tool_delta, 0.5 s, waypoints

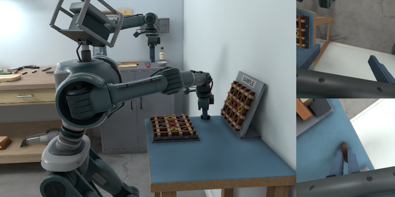R 268 468 1212, 14 95 28, 25 -30 92, 11. L 16 210 1430, 0 100 0, -4 0 100, 110. Base. Camera 491, -1 29 96, 100 3 0

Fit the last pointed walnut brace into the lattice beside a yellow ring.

R527472428508502512490 L500500500 B500500500
